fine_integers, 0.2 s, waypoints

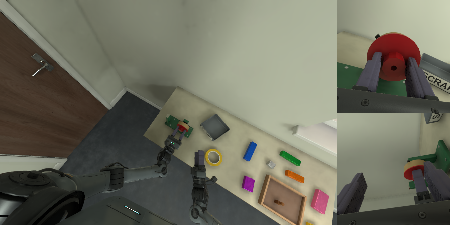R 333 -118 155, 95 32 0, 0 0 -100, 94. L 440 27 94, 99 -17 0, -17 -98 13, 41. Base. Camera 213 22 932, 35 14 -93, 38 -92 0
33299,-11797,15534,-13452,9648,-9675,9400,44016,2657,9356,20837,-412,20592,4087,0,0,0

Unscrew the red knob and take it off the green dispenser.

33299,-11784,15530,-13452,9648,-9673,9400,44020,2704,9315,22245,-5324,22856,2087,-10,21,-2
